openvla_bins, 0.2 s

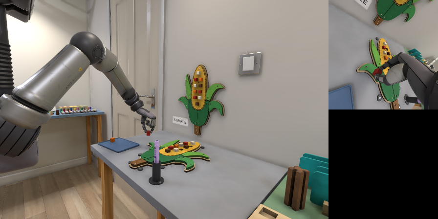R -73 101 781, -3 99 13, 100 3 -4, 6, tips 13 26 104, 13 50 105, 5 38 53, -9 36 47. Base. Camera 286, 2 -99 -13

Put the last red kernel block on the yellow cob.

162 133 116 126 180 135 0 128 128 128 128 128 128 128 128 128 128 128 128 128 128 128
